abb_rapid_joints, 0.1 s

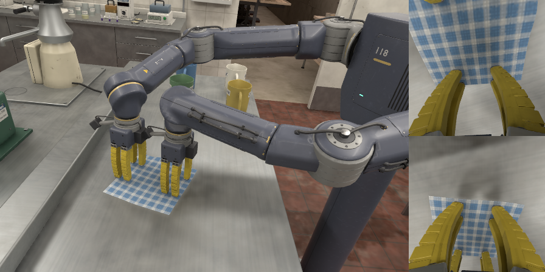R joints 82 37 -92 70 -123 97 56, 711 -313 16, 0 0 -100, -78 -62 0, 53. L joints 75 -14 -80 52 -146 111 157, 621 -200 15, 0 0 -100, -79 -62 0, 54. Camera 909 320 542, -49 -70 -53, -84 53 9
T_ROB_R: MoveAbsJ [81.7,36.5,-92.0,70.0,-123.5,97.4,55.9], vmax, fine, tool0;
T_ROB_R: g_MoveTo 53.3;
T_ROB_L: MoveAbsJ [74.6,-14.3,-80.4,51.8,-146.0,111.3,156.6], vmax, fine, tool0;
T_ROB_L: g_MoveTo 53.9;

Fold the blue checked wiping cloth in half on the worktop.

T_ROB_R: MoveAbsJ [81.1,36.4,-92.0,69.7,-123.5,96.8,56.0], vmax, fine, tool0;
T_ROB_R: g_MoveTo 52.4;
T_ROB_L: MoveAbsJ [74.1,-14.5,-80.5,51.3,-146.1,110.7,156.7], vmax, fine, tool0;
T_ROB_L: g_MoveTo 53.0;
